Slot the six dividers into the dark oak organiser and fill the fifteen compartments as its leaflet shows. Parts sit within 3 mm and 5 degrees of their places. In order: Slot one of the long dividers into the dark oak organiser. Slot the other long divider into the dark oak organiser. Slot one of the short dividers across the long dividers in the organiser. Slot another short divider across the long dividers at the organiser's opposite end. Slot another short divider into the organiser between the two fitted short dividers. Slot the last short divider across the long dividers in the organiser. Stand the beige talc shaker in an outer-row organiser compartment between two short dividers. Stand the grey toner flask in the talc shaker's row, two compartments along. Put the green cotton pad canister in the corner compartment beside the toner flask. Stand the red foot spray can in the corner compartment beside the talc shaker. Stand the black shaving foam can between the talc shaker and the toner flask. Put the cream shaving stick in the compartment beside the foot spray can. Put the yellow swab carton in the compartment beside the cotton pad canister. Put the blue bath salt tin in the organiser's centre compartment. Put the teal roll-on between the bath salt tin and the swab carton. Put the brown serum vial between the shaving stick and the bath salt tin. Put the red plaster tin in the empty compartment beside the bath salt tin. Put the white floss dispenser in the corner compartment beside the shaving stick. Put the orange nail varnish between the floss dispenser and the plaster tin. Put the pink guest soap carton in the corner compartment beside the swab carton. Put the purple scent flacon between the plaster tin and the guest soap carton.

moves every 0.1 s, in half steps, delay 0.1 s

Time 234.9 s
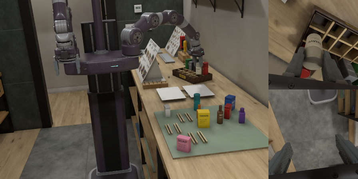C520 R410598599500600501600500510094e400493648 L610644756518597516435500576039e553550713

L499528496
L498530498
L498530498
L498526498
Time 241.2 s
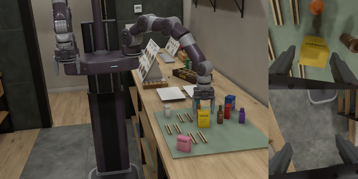C520 R410598598500600501600500510094e400493648 L576654575501600500599499489076e542550613

hold
hold
L496498503
hold
L498498502500500500475
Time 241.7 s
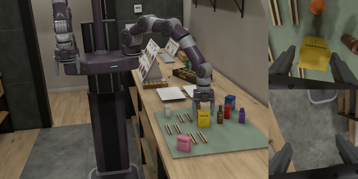C520 R410598598500600501600500510094e400493648 L576656575501600499599499489076e542551612

hold
hold
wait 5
L497498505
hold
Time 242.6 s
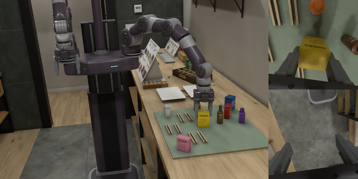C520 R410598598500600501600500510094e400493648 L576655575501600499599499489055e542550612

hold
hold
L499468506500500500504
L500438512
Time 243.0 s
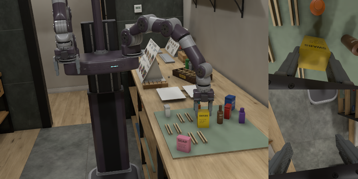C520 R410598598500600501600500510094e400493648 L576655575501600500599499489055e542548613

L501414524
L501404538
L503400548
L504406552
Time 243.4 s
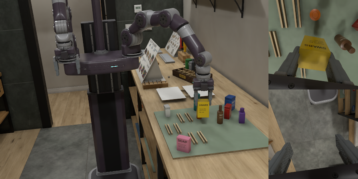C520 R410598598500600501600500510094e400493648 L577637581501600499599499489055e539532620

L505428558
L507448568
L508464586
L511472602
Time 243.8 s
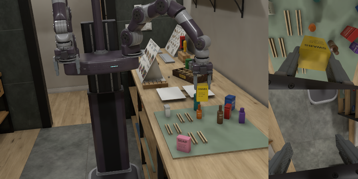C520 R410598598500600501600500510094e400493647 L578624594501600499599499489055e538520630

L511478610
L509482612
L509490612
L511496612
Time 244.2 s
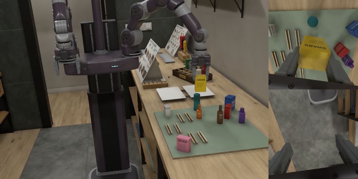C520 R410598598500600501600500510094e400493647 L581620617501600499599499489055e538514643

L510500608
L510504604
L507522599
L508542594
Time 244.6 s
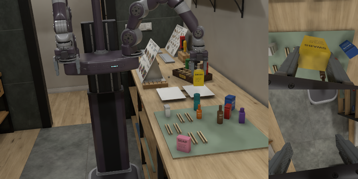C520 R410598598500600501600500510094e400493648 L583621639501600499599499489055e540513654

L506556586
L506560574
L504552552
L502540530
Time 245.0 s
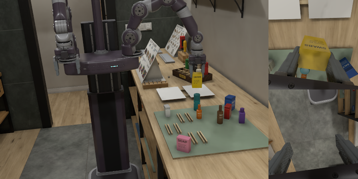C520 R410598599500600501600500510094e400493648 L585634656500600499599500489055e547519661

L499522515
hold
hold
hold
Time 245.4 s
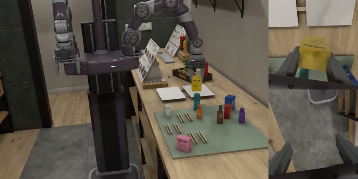C520 R410598598500600501600500510094e400493648 L585638658501600500599499489055e548521662

hold
B493500500
B482500500
B469500501
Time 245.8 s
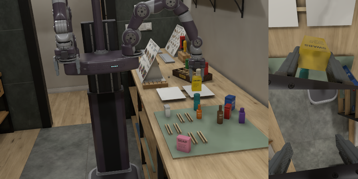C520 R410599599500600501600500510094e399493651 L585638659501600500599499489055e548521665

B457499501
B448499501
Re501504494 Le507498497 B441499501
B437500502
